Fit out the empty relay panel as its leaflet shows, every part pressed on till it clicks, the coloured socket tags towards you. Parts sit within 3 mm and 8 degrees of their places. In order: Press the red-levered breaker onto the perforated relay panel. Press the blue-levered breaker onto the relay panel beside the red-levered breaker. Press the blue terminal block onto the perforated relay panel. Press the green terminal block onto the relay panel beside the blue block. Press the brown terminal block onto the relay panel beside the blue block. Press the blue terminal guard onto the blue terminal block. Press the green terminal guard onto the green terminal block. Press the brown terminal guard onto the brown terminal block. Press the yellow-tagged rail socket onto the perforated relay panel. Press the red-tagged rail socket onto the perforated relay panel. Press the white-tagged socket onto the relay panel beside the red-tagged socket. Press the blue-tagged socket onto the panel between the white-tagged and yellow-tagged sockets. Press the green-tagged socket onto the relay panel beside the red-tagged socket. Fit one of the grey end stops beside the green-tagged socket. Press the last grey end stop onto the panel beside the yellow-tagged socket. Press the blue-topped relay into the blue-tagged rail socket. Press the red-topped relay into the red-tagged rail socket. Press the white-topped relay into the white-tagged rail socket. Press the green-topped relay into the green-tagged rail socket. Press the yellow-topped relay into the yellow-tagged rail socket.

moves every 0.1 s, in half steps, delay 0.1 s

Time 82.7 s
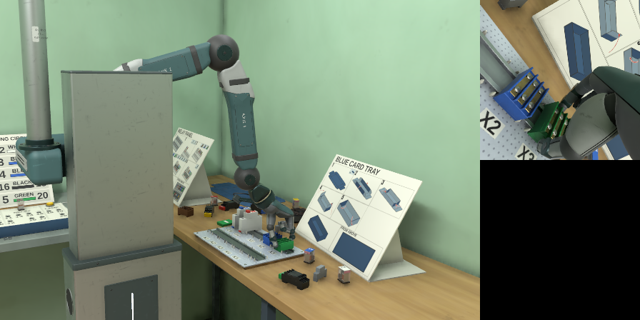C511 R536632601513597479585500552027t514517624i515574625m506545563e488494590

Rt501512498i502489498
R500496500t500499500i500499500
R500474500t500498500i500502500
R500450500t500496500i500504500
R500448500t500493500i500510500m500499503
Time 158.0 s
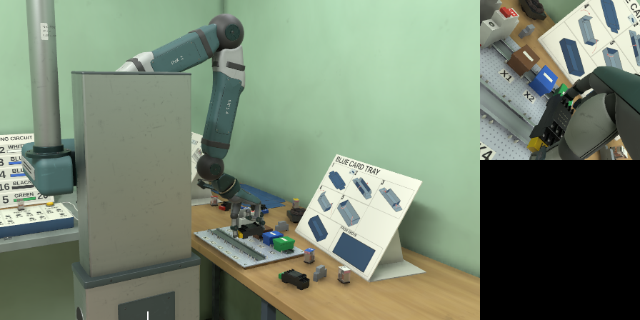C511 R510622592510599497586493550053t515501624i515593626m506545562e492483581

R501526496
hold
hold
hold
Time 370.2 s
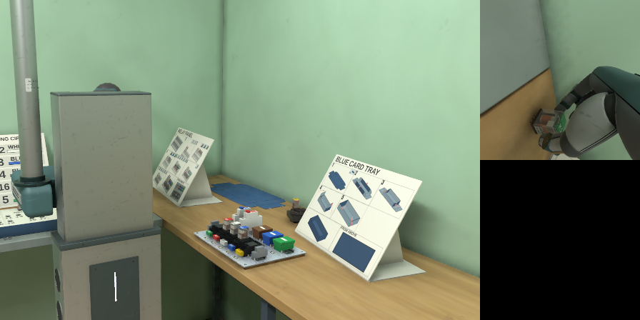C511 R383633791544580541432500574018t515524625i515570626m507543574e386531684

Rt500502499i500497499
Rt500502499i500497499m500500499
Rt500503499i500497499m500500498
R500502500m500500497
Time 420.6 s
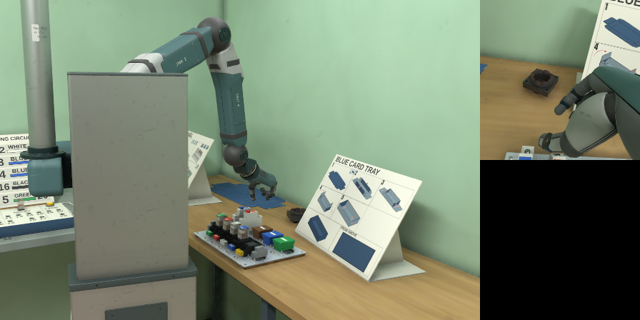C511 R518610651489586550598500522019t516523625i515571625m507544574e482482598

B500500549
B500500544
R500500500 B500500537
B500500530
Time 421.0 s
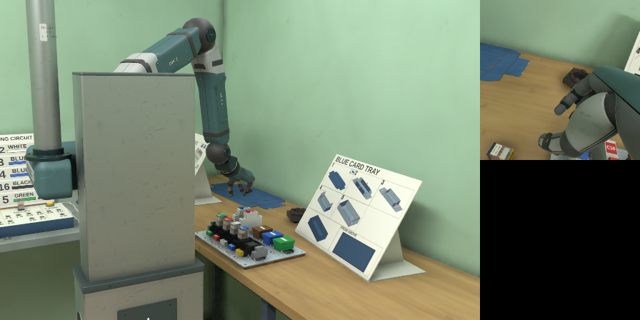C511 R500610662482586548593500536019t516523625i515571625m507544574e471482604

B500500522
R500500500 B500500515
R501500499 B500500508
hold
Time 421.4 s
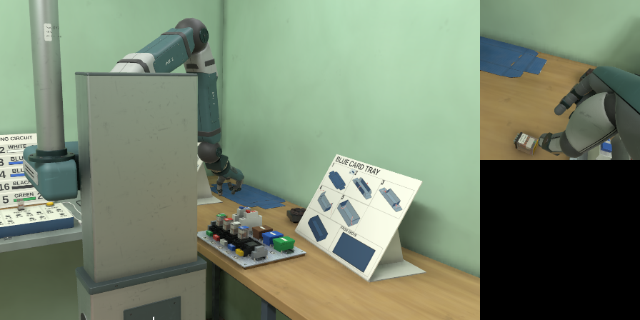C511 R492610666479586546591500541019t516523625i515571625m507544574e466482607

hold
hold
R496528513501500501500
R492556526504500501500
R489572534506500503500
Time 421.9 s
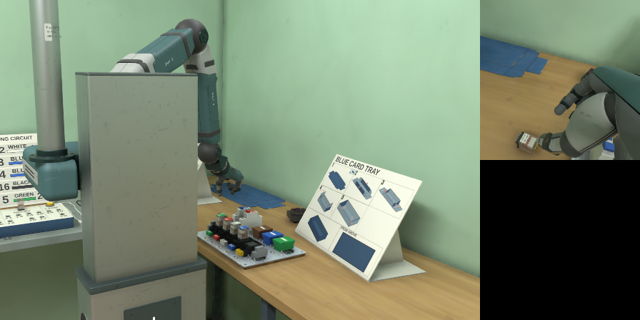C511 R492613667479586547591500541019t516523625i515571625m507544574e466484608

R489574534506500503500
R493568524
R496558513503500500500
R497546506
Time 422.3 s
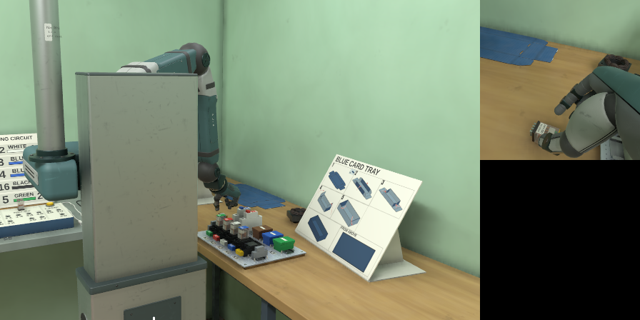C511 R490628673477584549591501542019t516523625i515571625m507544574e467500615

R499534501
R500518500
hold
hold
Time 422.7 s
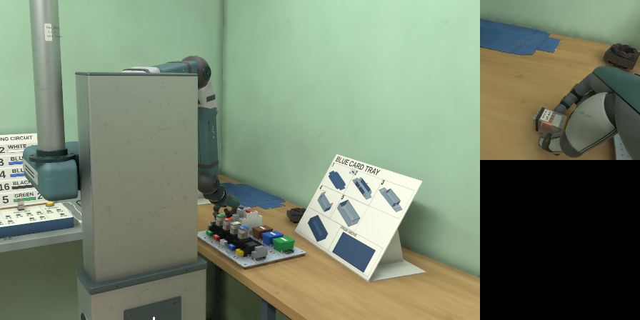C511 R489636674477583550591500542019t516523625i515571625m507544574e467508617

R500500500500500500500
Rt500506500i500495500
R501500501497496497500
R501498501493494496500t500506500i500495500
R500498503494496497500t500505500i500495500
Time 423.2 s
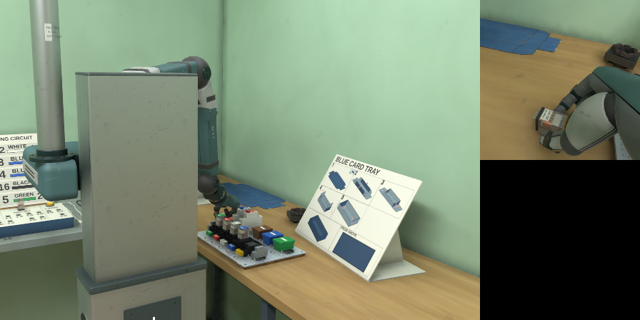C511 R489636674477584549590500543014t516527625i515567625m507544574e467508617

Rt500501500i500499500
R500500500t500503499i500497499m500500499
Rm500500498
Rt499503499i500497499m500500497
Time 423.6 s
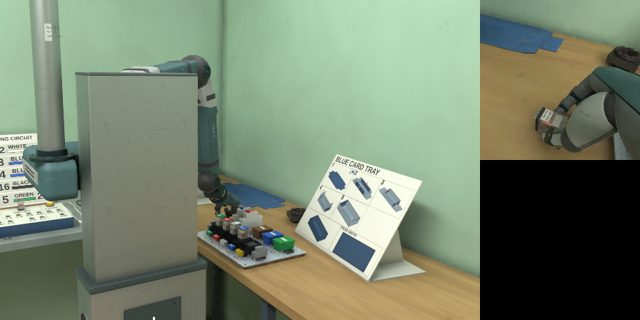C511 R489636675477585547590500545009t516530625i515564625m507544574e467507617

hold
R499502499509506503500
R500502497517514508500t500503500
R500504494526518511500t501503500
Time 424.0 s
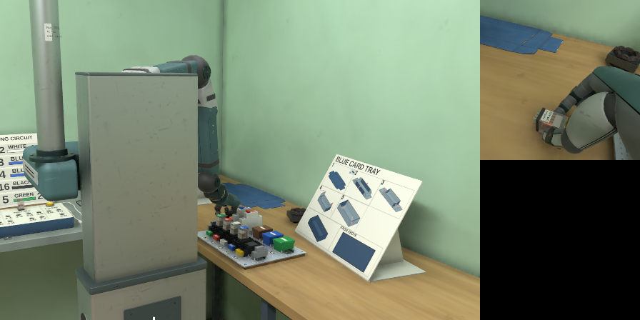C511 R489636675477584549590500543008t515531624i515563625m507544571e467508617

R500504494528518511500
R499504496526516508500
R500504497521512507500
R500504500507504501500
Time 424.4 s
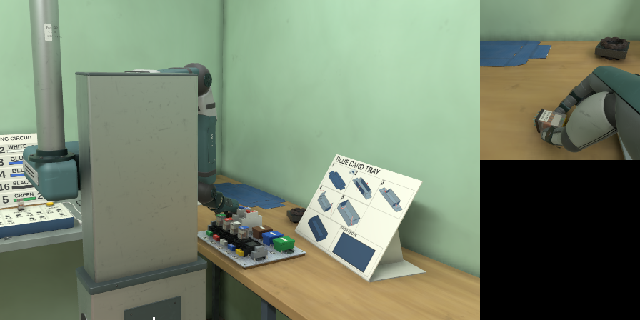C511 R489636674478571567595500531008t515531625i515564625m507544571e468514617

R500502500494496497500
R500500500
hold
R500500500499500501500
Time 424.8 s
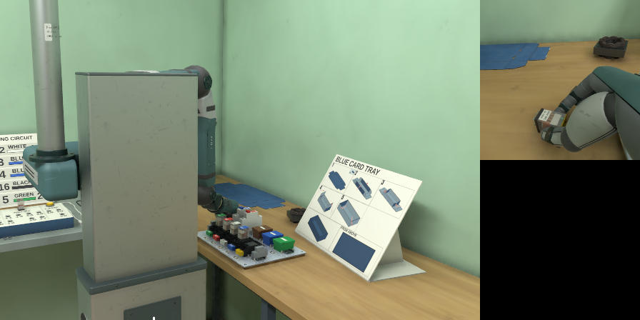C511 R489636674479571568595499531008t516531625i515564625m507544571e468514617

hold
hold
Rt499504499i500496500
R500496500499498499500t500511497i502489498m500500499
R499484501496494493500t501518493i503482494m500500497
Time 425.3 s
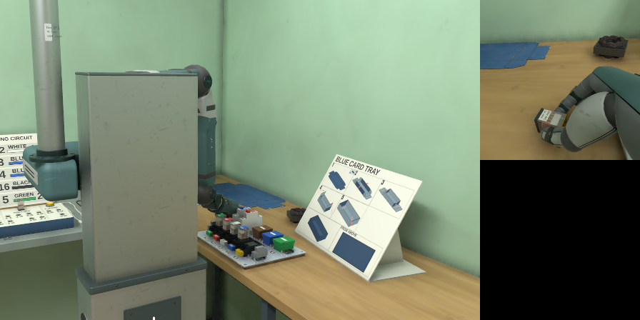C511 R489636674478571567595500530007t516531625i515564625m507544571e468514617

R497472503491486483500t502521492i504479492
R493468504484474470500t502522492i503479492m500500497
R487468507477464458500i503479492m500500497
R480476506474458452500m500500497
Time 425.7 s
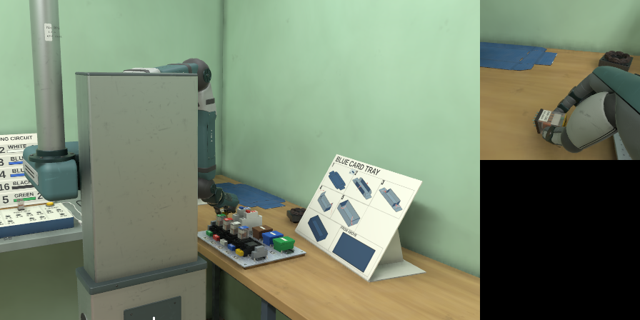C511 R489632674481578560591490541005t515533624i516562625m507544568e467508617

R475482506476456451500m500500497
R470486507476454451500
R469488509477452449500m500501498
R466492506477452449500
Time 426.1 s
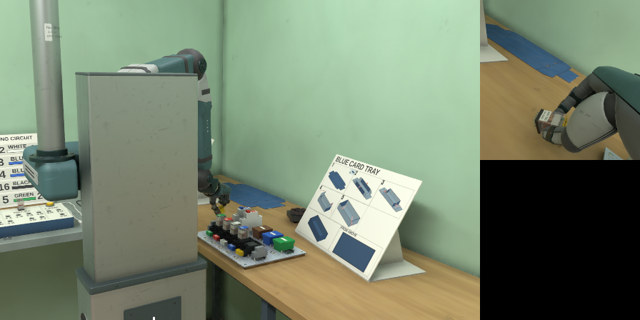C511 R485628675497592540565472571005t515532624i515562625m507544564e463502617

R465494505477454449500
R466494503477454449500
R467496502478452448500
R467498502480454449500
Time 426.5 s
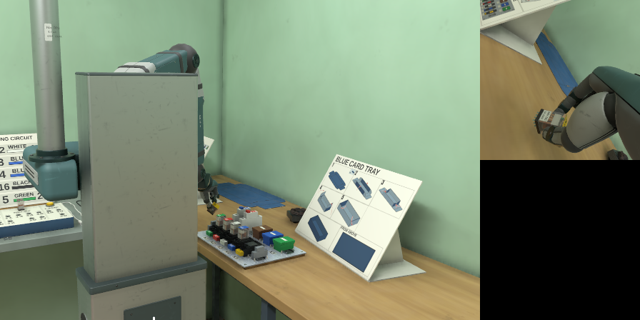C511 R479626675522594526523469592006t515532624i515562625m507545563e458499619

R469500500483454449500
R472504500483454449500
R477510500483456452500
R484516499484462456500
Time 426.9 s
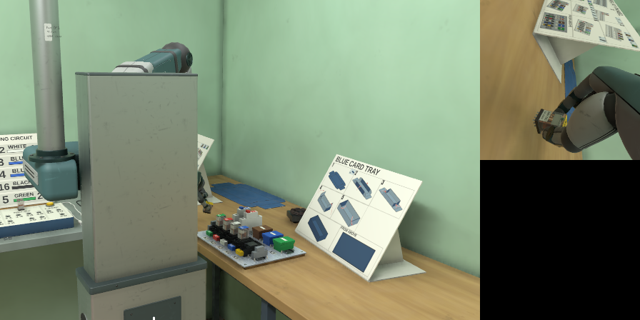C511 R474626675549583526479482596006t515532624i515562625m507545563e453498621

R490520499488470463500
R493532499494482477500
R497538500
R499526499
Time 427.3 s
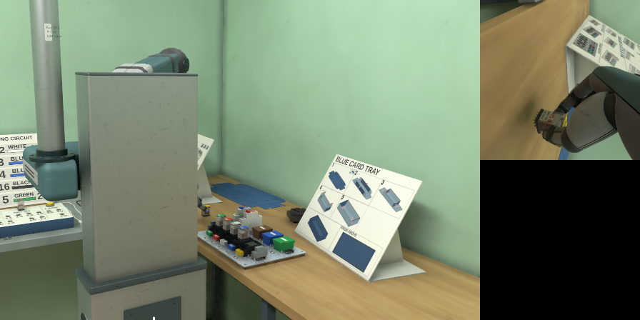C511 R472630675563571532456499590006t515532624i515562625m507545563e451503623

hold
hold
R500502500
Rt502518494i503482494
